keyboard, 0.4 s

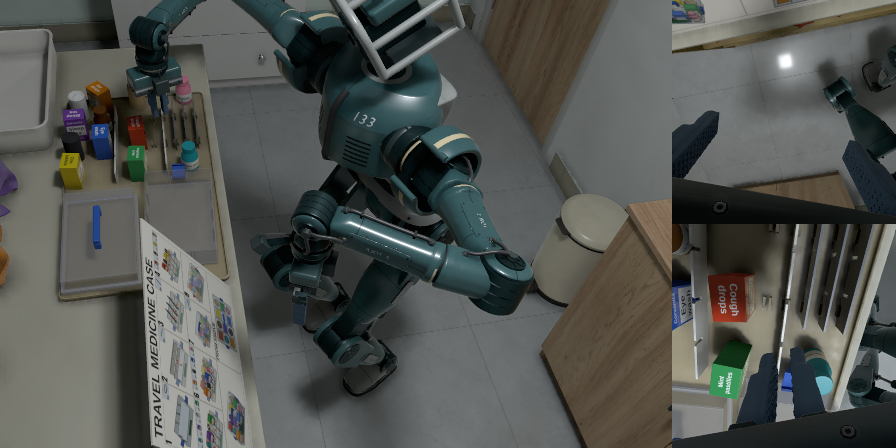R -316 1063 1182, 0 100 0, 84 0 55, 13. L 38 986 650, 0 100 0, 20 0 98, 110. Base. Camera 2008, 7 77 63, 100 -9 0

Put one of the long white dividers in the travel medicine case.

R> a9 f35 w38 e16
